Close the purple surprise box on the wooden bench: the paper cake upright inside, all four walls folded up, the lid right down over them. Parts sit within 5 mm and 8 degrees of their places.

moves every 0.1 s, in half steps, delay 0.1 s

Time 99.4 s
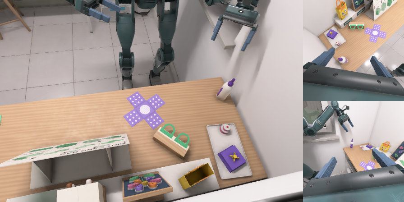C561 R475626410593520470477469408110e414634499 L581633384472576441427523564110e588639474

hold
B503498497
B511494489
B523488479
B535482468
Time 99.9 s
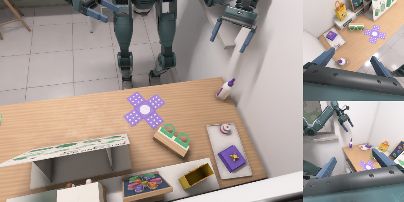C561 R473625409593521468476469408110e413634498 L578633381471576442428523565110e587639472

B544476459
B551471452
B556468448
B558467446
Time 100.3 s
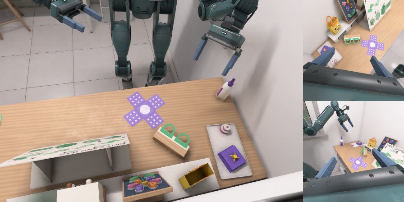C561 R454626393588521457465469412110e407634490 L555633353464576446437523574110e576639445

B557468446
B554469449
B548472454
B541477461
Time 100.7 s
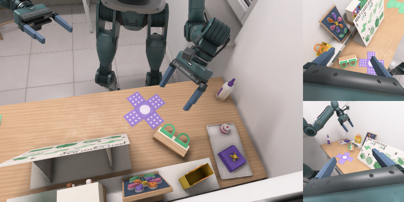C561 R428626377581521445452469418110e396634481 L521633322457576452449523583110e556639410

B532483469
B521489480
B509495491
hold
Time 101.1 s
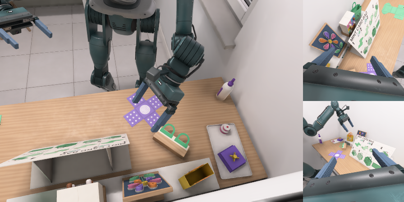C561 R413626371576521438445469422110e389634476 L502633308453576456455523587110e541639390

hold
hold
hold
hold
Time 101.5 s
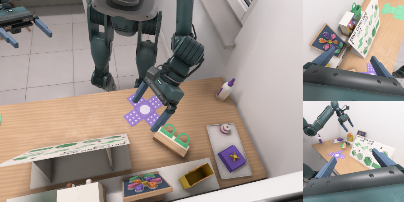C561 R413626372576521438445469422110e389634476 L502633309453576455455523586110e541639390

hold
E501500
E517502
E546506
E579511
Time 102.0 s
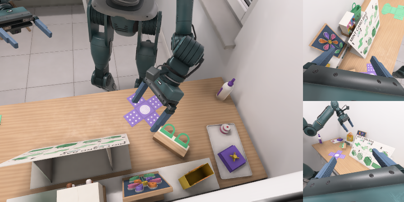C561 R413626372576520438445469422110e388634476 L502633309453576455455523586110e541639390

E601514
E603514
E583512
hold
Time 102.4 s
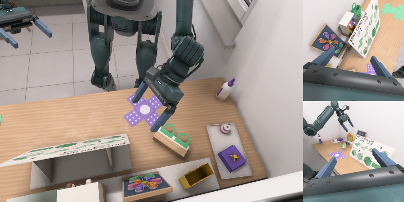C561 R413626371576520438445469422110e388634476 L502633309453576455455523586110e541639390

hold
hold
hold
hold
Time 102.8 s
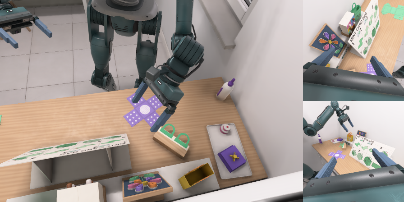C561 R413626372576520438445469422110e388634476 L502633309453576455455523586110e541639390

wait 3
R503496497499500498500
R511490489495500495500e500502494
R522480481490500491500e499504489
R530472475485500486500e498506485
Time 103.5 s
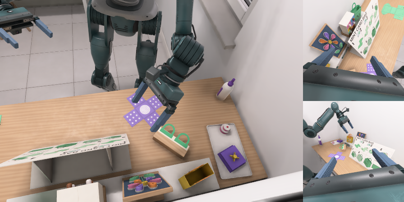C561 R415624370577517438444469423110e389635475 L502633309453576455455523586110e541639390

R536462468481502480500e499508481
R540456461480504476500e498508477
R545450457481504472500e500510471
R548448455482506468500e501510467
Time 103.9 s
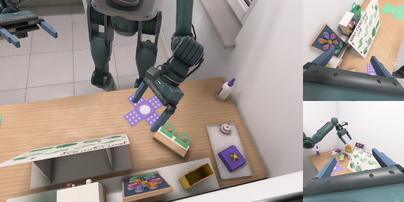C561 R423616363577497436439468428110e388636472 L502633309453576455455523586110e541639390

R550448454483508464500e499512465
R551454452487510463500e499512460
R551462450496512463500e499510458
R554476449503514466500e500508456
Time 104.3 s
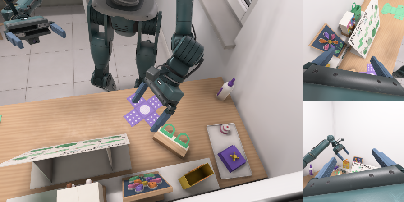C561 R433606353569471434428478434110e388638464 L502633309453576455455523586110e541639390

R558492450511514470500e500506454
R563512453520514474500e498506454
R570534457528512481500e496504453
R576558465537510487500
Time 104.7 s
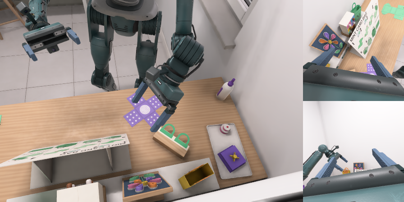C561 R444604344557464426420498440110e388640454 L502633309453576455455523586110e541639390

R583576477542506497500
R588594496548504507500e491496452
R588610512549500518500e492494454
R585622530549494526500e493494457
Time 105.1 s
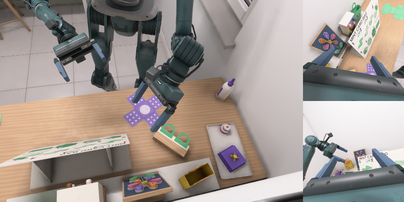C561 R460619339551485415417517447110e388640445 L502633309453576455455523586110e541639390

R574626546547490532500e491492456
R562626561546488536500
R547622571543486539500
R532614578539486540500
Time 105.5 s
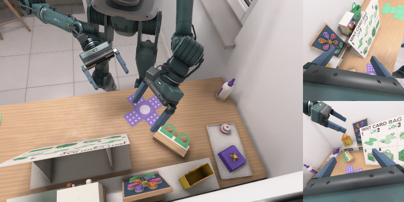C561 R478647349554530421416516448110e387639436 L502633309453576455455523586110e541639390

R520604578534484541500
R510590575529484537500e495490472
R500574566524486534500e495490474
R493558556519488528500e495492480
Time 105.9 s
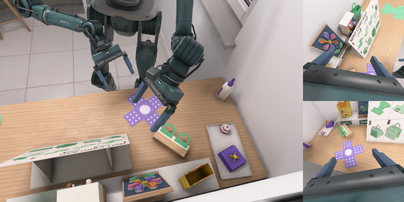C561 R482668365549561437419505442110e386638430 L502633309453576455455523586110e541639390

R492544543515490521500
R494528529511492513500
R496514515506496508500
R498504506
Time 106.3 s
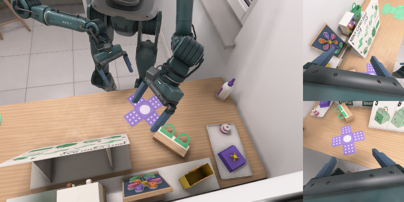C561 R480677373543573447422500437110e386637428 L502633309453576455455523586110e541639390

hold
hold
R501500498
R507504496502500501471
R523516486505500504500
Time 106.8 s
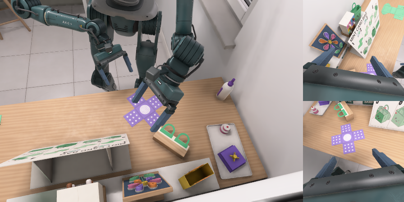C561 R480677373543573447422500437110e386636427 L502633309453576455455523586110e541639390

R538528475507500506500
R553538465510500507500
R560546463512500508500
R558548464512500510500
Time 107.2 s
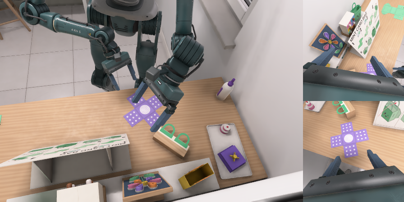C561 R489683368540578452422500437081e395638421 L502633309453576455455523586110e541639390

R547550472510500509500
R528548483
R512538493
R502520499
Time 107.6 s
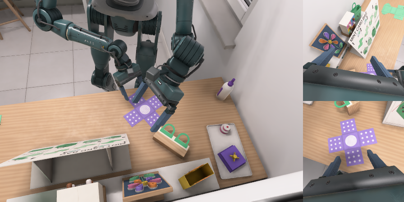C561 R497694363536583456422500437081e408639414 L502633309453576455455523586110e541639390

hold
hold
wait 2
R506522500
R513544499
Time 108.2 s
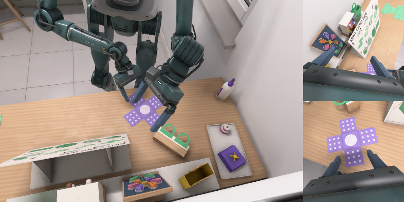C561 R498695362536582456422500437081e409640415 L502633309453576455455523586110e541639390

R511548499500502500500
R504536499
R500518500
R499510502
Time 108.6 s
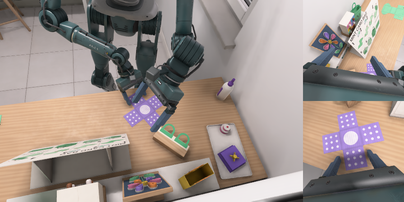C561 R500703362536582456422500438080e413640416 L502633309453576455455523586110e541639390

hold
hold
R499508502501500502497
R499506502502500501500
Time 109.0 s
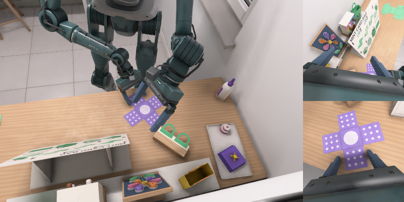C561 R500703362536582456422501438080e413640416 L502633309453576455455523586110e541639390

R498506501501500502497
R498506499499500502497
hold
R496506499499500502497
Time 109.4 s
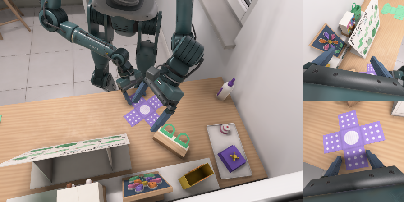C561 R500703362537582456422502437074e413640416 L502633309453576455455523586110e541639390

hold
R494506498501500502497
hold
R496506499499500502497
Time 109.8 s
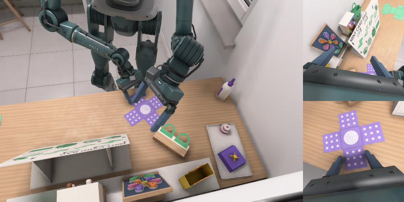C561 R500703362537582457422502437068e413640416 L502633309453576455455523586110e541639390

hold
R496506499500500500497
hold
R496506499501500502497
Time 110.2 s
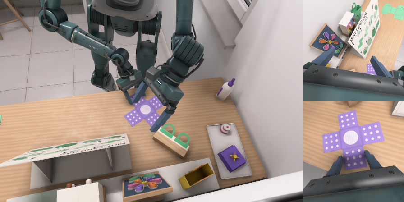C561 R500703362537582456422502437066e413640416 L502633309453576455455523586110e541639390

hold
hold
R478498506499506502500 L500524523504500501471
R459494513499512502500e469508529 L502548546506500500500
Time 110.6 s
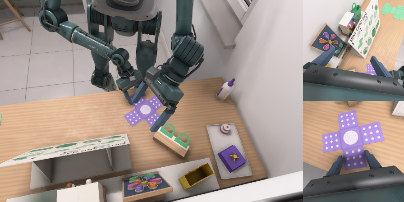C561 R500703362536582457422501437066e413640415 L502633309453576455455523586110e541639390

R445492518500514500500e459510536 L500568566508500500500
R440496521500516500500 L500574573510500501500
R436500522500518500500 L501582577512500501500
R438500520500518500497 L501582577512500501500
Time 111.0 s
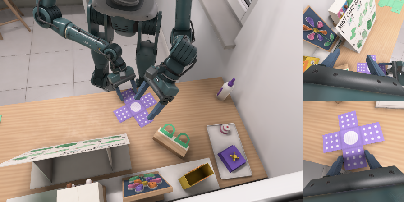C561 R490702366532583454417501445066e405642422 L502645321453578460455518588081e542644404

R445506518500514500500 L501580579510500501500
R459512513500512500500 L501580579510500501500
R477510508 L501580577512500501500
L501580577512500501500e512492584
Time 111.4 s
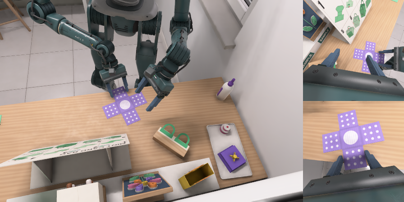C561 R478703369527582450411502455066e398642428 L503664339452581467455510589081e543647424

L501580577510502501500
L501582577510502501500
L499584572510500501500
L498584566508500500500
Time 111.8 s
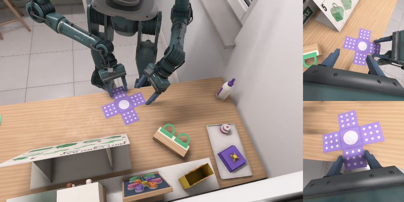C561 R478703369527582450411502455066e397642429 L503681355451583473455503589081e545645441

L496574551
L497558534
L498534516
hold
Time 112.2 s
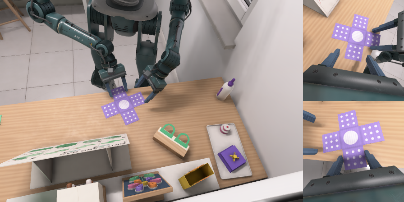C561 R478703369527582450411502455066e397642429 L502695365451584475455500589081e544642451

hold
hold
hold
L496518499
L492534498500502500500
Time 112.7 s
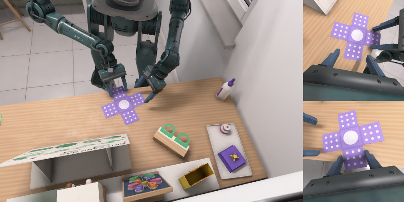C561 R478703369527582450411502455066e397642429 L502696365451583475455500589081e543642452

L492540500
L494536498500502500500
L498532499
L500524500
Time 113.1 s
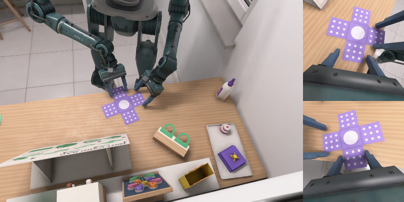C561 R478703369527582450411502455066e397642429 L500704364450584476457500590081e542642450

L500514500
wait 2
R500500500499500502505 L500506500502500499500
R500494500 L500498500504500499496
R501488498 L500496500508500502500
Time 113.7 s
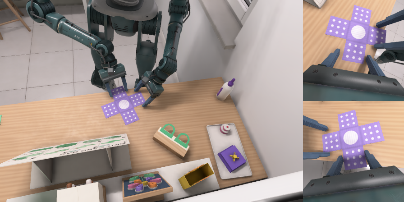C561 R477703370527582450411501455066e397642429 L500704364450583476457500590081e542643450

R502482499 L500494500509500505500
hold
hold
hold
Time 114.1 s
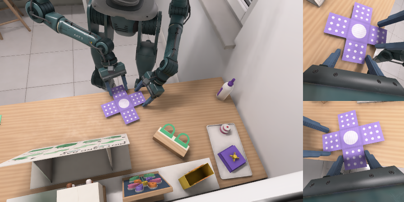C561 R478701370526582450411501455066e396642429 L501704364449583480457495590077e543643448

R500500500 L500500500500500500488
hold
hold
L500500500500500500497
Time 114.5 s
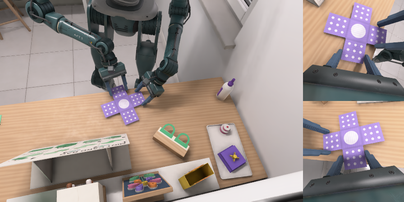C561 R478701369526582449411501455066e396642429 L501704364448583480457494590066e543643448

hold
hold
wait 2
R500506500 L500498500504500487500
R500512500 L498494499506502472500e491506487
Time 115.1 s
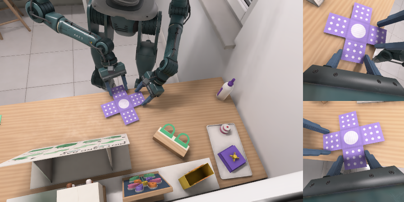C561 R478701370526582449411501455066e396642429 L500704364449584481457494590066e543643448

R498516499 L497490497508502465500
R500516500 L494486498510502463500
L493482496514500464500
L487476494516500465500
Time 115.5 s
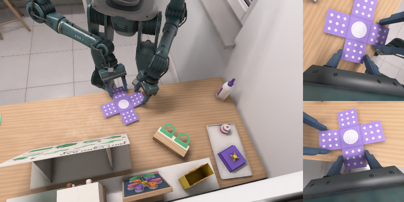C561 R477703369526582449410501456066e397642429 L500701364472595487457500590066e539645444

L481474493517500467500e469512441
L476474489517500469500e484510429
R501508502502496499500 L472476488512500478500e496506432
R501506502502498499512 L472480488505500489511e493502452
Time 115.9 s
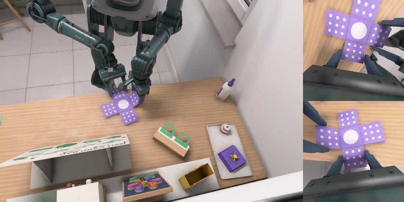C561 R477703369526582449410501456066e397642429 L498697363495600497457500590067e533647432

R501506502 L481488493501498496500
hold
hold
L500502500
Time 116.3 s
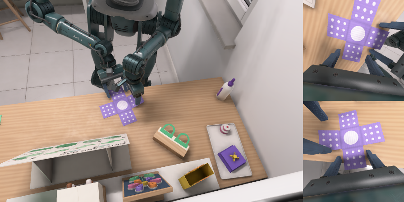C561 R476703369526582449410501456076e396641429 L494694361501600500457501590078e532647426

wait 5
L502500501
hold
hold
hold
R511476505 L504504501497502512460
R515448500502498501460 L506504502492502523460
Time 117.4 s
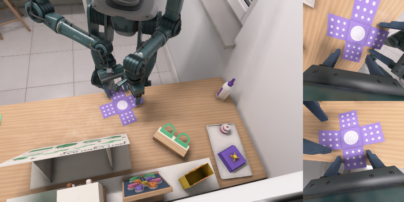C561 R476703369526582449410501456076e396641429 L494694361500600500457500590078e532647426

R515436467503502503460 L508504502486502529460
R521448441509504505460 L508504502485502531467
R529470419513504506460e554490432 L508506500485502533500
R534492410514504508460e570486428 L510504501484502535500
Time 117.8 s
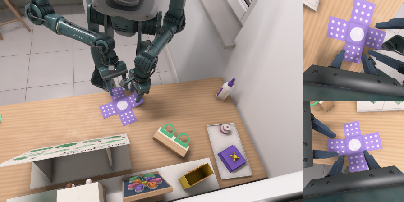C561 R480693364524584452410501456056e399640422 L495695362481598492458500591048e538647434

R535502406514504508500e577480426 L508502502484502535500
R534502408514504508500 L510502503484502535500
R528500423513504506500 L508502502484502535500
R520500443509502505500 L510506503485500533500e539484532
